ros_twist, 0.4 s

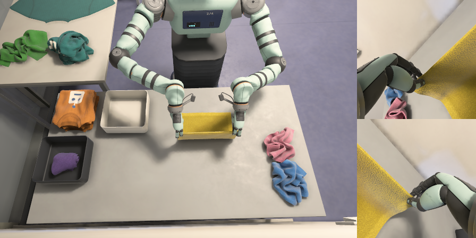R 656 -123 884, 15 0 -99, 99 1 15, 0, tips 17 34 104, 18 47 106, 3 43 103. L 654 122 884, 15 0 -99, -99 -1 -15, 0, tips 14 -34 103, 18 -48 105, 3 -46 104. Base. Camera 1013 -107 1797, -42 -2 -91, 2 100 -3

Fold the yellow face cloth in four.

right_twist: {linear: {x: -0.059, y: 0.000, z: -0.024}, angular: {x: 0.02, y: -0.30, z: -0.01}}
right_gripper: {position: 0.000}
right_thumb: {thumb_x: 0.000, thumb_y: 0.000, thumb_z: 0.000}
right_index: {index_x: 0.000, index_y: 0.000, index_z: 0.000}
right_middle: {middle_x: 0.000, middle_y: 0.000, middle_z: 0.000}
left_twist: {linear: {x: -0.061, y: -0.001, z: -0.025}, angular: {x: -0.01, y: -0.28, z: 0.00}}
left_gripper: {position: 0.000}
left_thumb: {thumb_x: 0.000, thumb_y: 0.000, thumb_z: 0.000}
left_index: {index_x: 0.000, index_y: 0.000, index_z: 0.000}
left_middle: {middle_x: 0.000, middle_y: 0.000, middle_z: 0.000}
cmd_vel: {linear: {x: 0.000, y: 0.000}, angular: {z: 0.000}}
